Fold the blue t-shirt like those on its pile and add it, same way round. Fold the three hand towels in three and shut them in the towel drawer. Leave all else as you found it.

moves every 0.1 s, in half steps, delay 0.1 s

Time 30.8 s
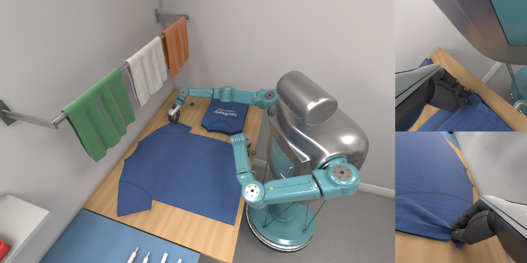C544 R448732517497600498417496444000t515536625i522549625m505550626e536680517 L557732444501600503451503413000t515463625i522449626m502450625e547690353

R495482486 L499490494502498499500
R494478484498502501500 L499488496504498499500
R495478480 L498488493505498497500
R494476482 L498486493505498497500
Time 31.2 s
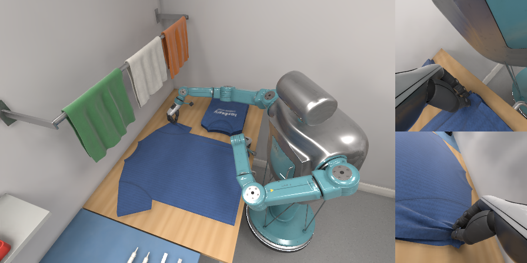C544 R446728513495600497417495445000t515536625i522549625m504548625e537679518 L556730443503600506452506413000t516463625i522449626m502450625e547690350

R493476480500502502500 L499486494
R493476478 L499486494503500497500
R495478480 L498486493505498497500e497492487
R494478482498502501500 L498488493505498497500t505460478e496486485
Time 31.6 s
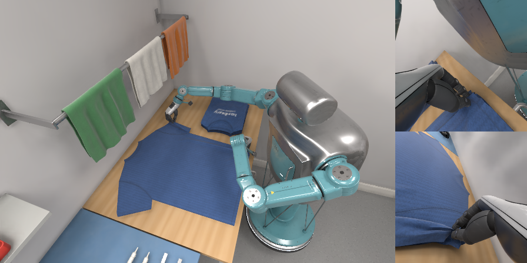C544 R445722509494600497416494446000t515536625i522549625m504548625e537678518 L556727442505600509453510412000t515463625i522449626m502451625e547690347

R494478482 L499488494e495484486
R496480485 L499490494502500499500e495484488
R496484485500500502500 L499492494502500499500e497488489
R495486486 L499492496502498499500e498494489
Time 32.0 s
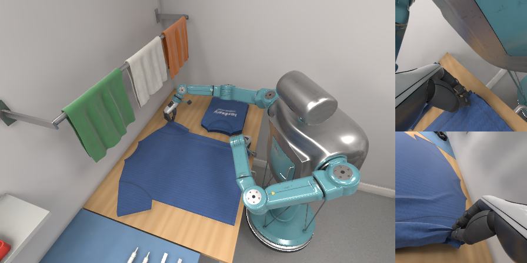C544 R444718505494600496416492446000t515536625i522549625m504548625e536677518 L556725440506599511454512412000t515463625i522449626m502451625e546686345

R498490493 L499492498502498499500
R499496496
L500500500
hold
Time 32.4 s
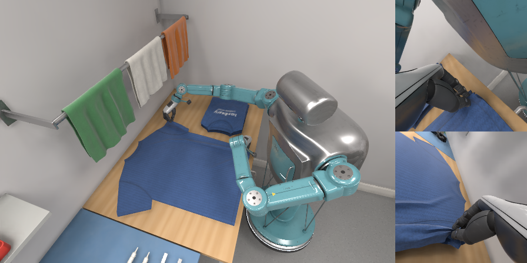C544 R443716503493600496416492447000t515536625i522549625m504548625e536677518 L556723440506599512455514412000t515463625i522449626m502451625e546686344

hold
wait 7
R500488500 L500498498
R500476500500502502500 L499496498502500500500
R499470498 L499494496502500499500
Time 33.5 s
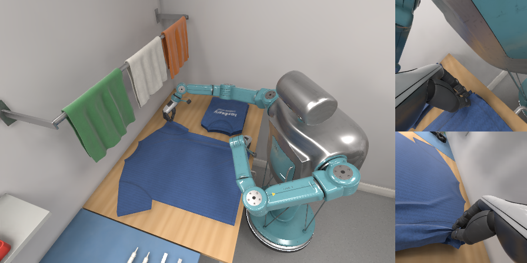C544 R443714503492600496416491447000t515536625i522549625m504548625e536676518 L556723440506599513455514412000t515463625i522449626m502451625e546686343

R497468497500502502500 L499494496502498499500
R496466493498502501500 L497494495502498499500
R496464491 L498492493504498499500
R497464489500502502500 L499492494504498499500
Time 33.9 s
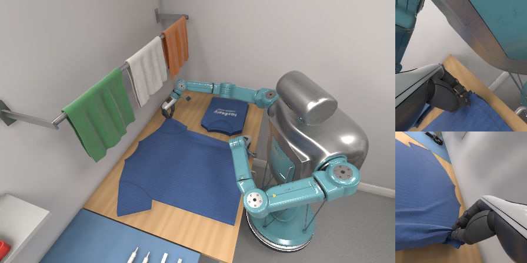C544 R442707502491599495415490448000t515536625i522549625m504548625e536674519 L555722439507599515456516412000t515462625i522449626m502451625e546686342

R494464484499502504500 L498494493502498499500
R494468484 L496494491503498497500
R493470480498502501500 L496494491505498497500
R491474477497504503500 L496494491504498499500
